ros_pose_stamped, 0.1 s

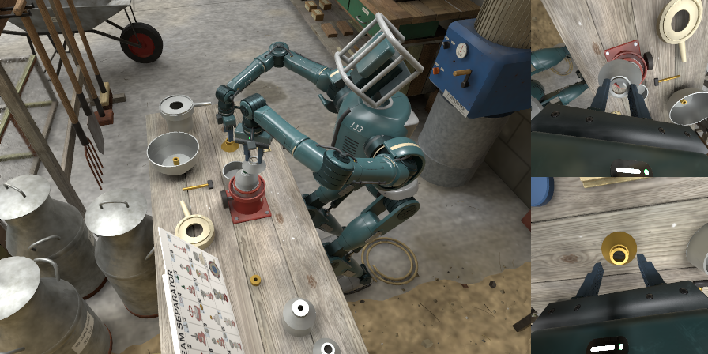R 492 -345 792, 0 0 -100, -11 99 0, 60. L 468 47 1010, 1 0 -100, 87 -50 1, 32. Base. Camera 654 885 1854, -18 -65 -74, -97 25 1
right_pose: {position: {x: 0.4921, y: -0.3449, z: 0.7923}, orientation: {x: 0.054, y: -0.999, z: 0.000, w: 0.000}}
right_gripper: {position: 0.0603}
left_pose: {position: {x: 0.4675, y: 0.0466, z: 1.0096}, orientation: {x: 0.866, y: 0.500, z: 0.004, w: 0.002}}
left_gripper: {position: 0.0325}
base: {forward: 0.0000, left: 0.0000, turn_left: 0.000}

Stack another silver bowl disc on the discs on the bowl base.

right_pose: {position: {x: 0.4922, y: -0.3450, z: 0.7925}, orientation: {x: 0.054, y: -0.999, z: 0.000, w: 0.000}}
left_pose: {position: {x: 0.4689, y: 0.0427, z: 1.0090}, orientation: {x: 0.866, y: 0.500, z: 0.004, w: 0.002}}
left_gripper: {position: 0.0235}
base: {forward: 0.0000, left: 0.0002, turn_left: 0.000}
